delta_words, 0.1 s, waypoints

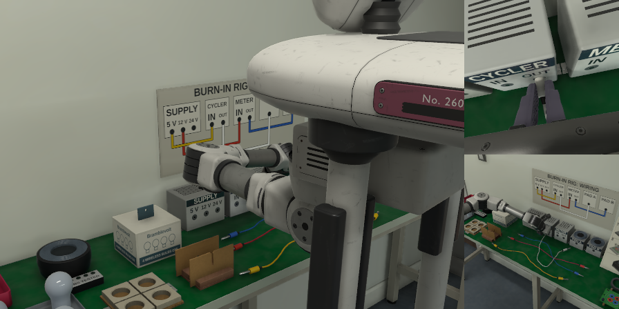R 64 588 1433, -40 78 48, 78 1 63, 11. Base. Camera 637, 0 29 96, 100 0 0

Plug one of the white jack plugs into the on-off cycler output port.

R left 6 up 1 away 6 tipaway 2 tipleft 1 close 11 B500500500
